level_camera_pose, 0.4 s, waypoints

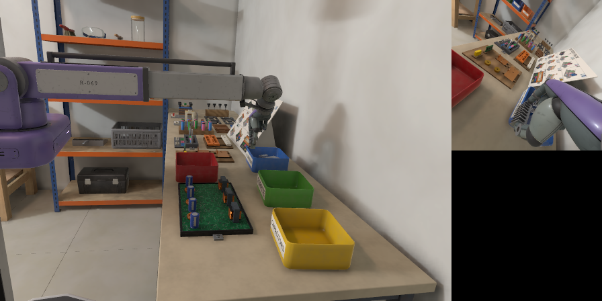R 121 274 1092, 0 100 -1, -12 1 99, 16, tips 16 21 122, 16 74 123, 7 32 70, -8 29 65, -17 31 57. Base. Camera 417, 2 28 96, 100 -6 0
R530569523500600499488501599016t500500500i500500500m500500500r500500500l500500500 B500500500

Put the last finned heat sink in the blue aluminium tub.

R537576544500600500489500599001t504539482i505459485r500500499l501499501
